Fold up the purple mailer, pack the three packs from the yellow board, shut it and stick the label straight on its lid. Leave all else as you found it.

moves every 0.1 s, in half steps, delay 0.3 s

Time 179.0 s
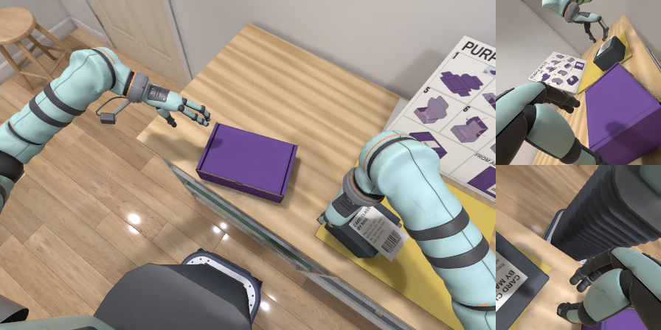C568 R548623274528591531435542436026t513520605i518559605m503559605e581589216 L464622327534594495407534513079t513507604i517416606m504415605e372610292

R551500472512442495500e512512441
R551500472511442497500e509514438
R553500473513442498500e504520434
R553500473515442499500e497536438
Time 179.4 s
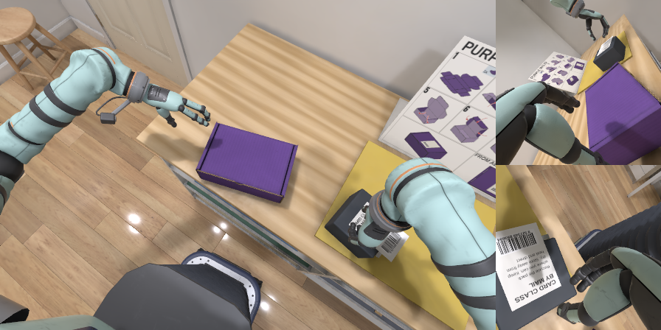C568 R559623268515586549472551419026t513520605i518559605m503559605e585589203 L464622327534594495407534513079t513507604i517416606m504415605e372610292

R555500473515442500500e493536441
R555502473512442502500e491532449
R552504475511442504500
R550510474511444504500
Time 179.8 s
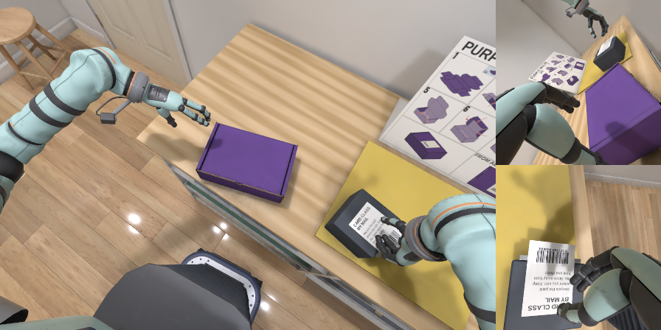C568 R570624263492580559509560420026t513520605i518559605m503559605e586594189 L464622327534594495407534513079t513507604i517416606m504415605e372610292

R546522475511448504500
R539528477509454505500
R520518483505472504500
R504506495
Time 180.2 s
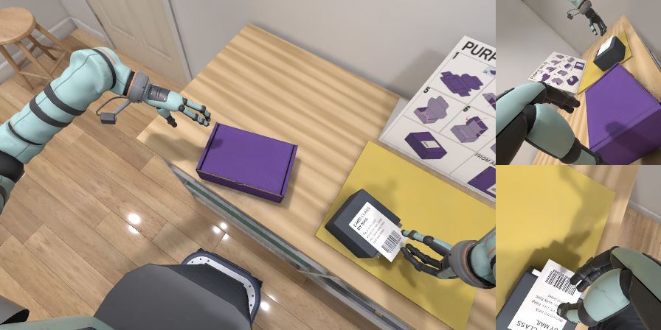C568 R581625257463574556539567437026t513520605i518559605m503559605e583602179 L464622327534594495407534513079t513507604i517416606m504415605e372610292

hold
hold
hold
R499496497
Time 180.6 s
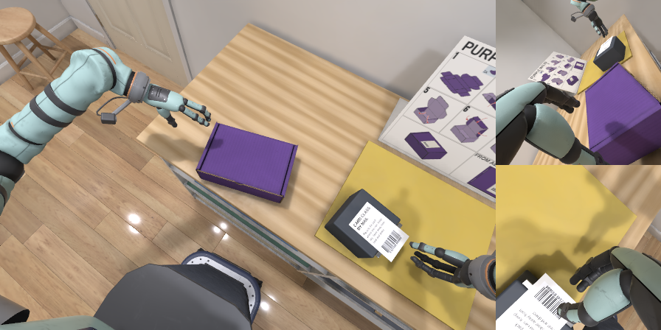C568 R587629254449570550550571450026t513520605i518559605m503559605e579610177 L464622327534594495407534513079t513507604i517416606m504415605e372610292

hold
R499494497
hold
hold
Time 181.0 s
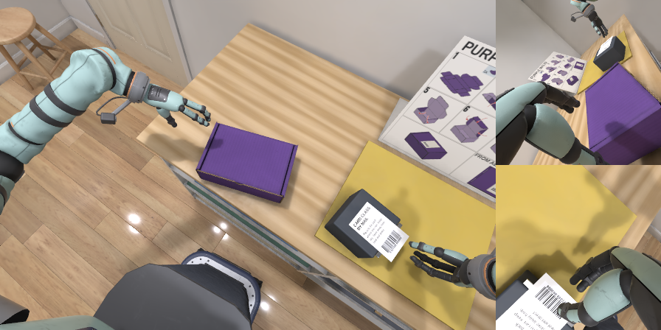C568 R586629254450571550550571450026t513520605i518559605m503559605e579610177 L464622327534594495407534513079t513507604i517416606m504415605e372610292

hold
R497524503
R494546506e466556521
R485540514
R477526520
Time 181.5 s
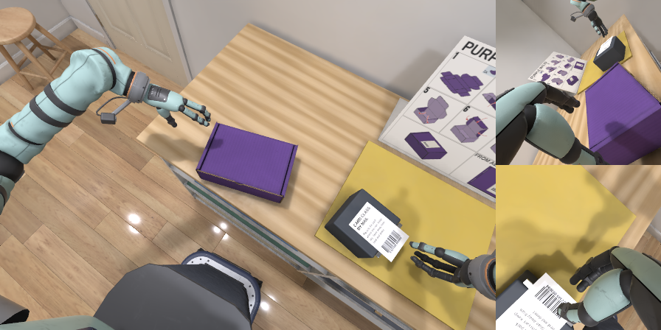C568 R586629254450571550550571450026t513520605i518559605m503559605e580609177 L464622327534594495407534513079t513507604i517416606m504415605e372610292

R476510522
R477500518t500504500i500497500m500498500
R487494508t500506500i500495500m500496500
R498492499t500506500i500495500m500495500
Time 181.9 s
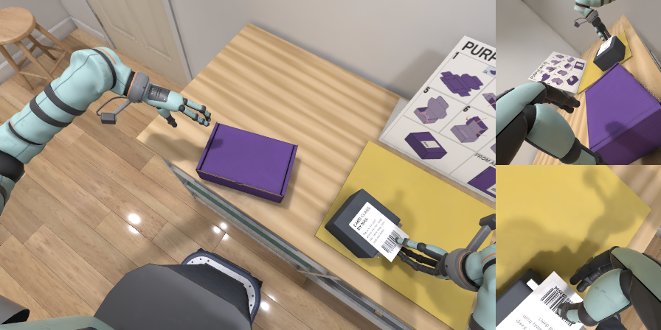C568 R584638257450571550550571450026t513520605i518559605m503559605e574618181 L464622327534594495407534513079t513507604i517416606m504415605e372610292

R504490495t500505500i500495500m500495500
R502488494t500505500i500495500m500495500
R501488496t500505500i500495500m500495500
R501490496t500505500i500494500m500495500
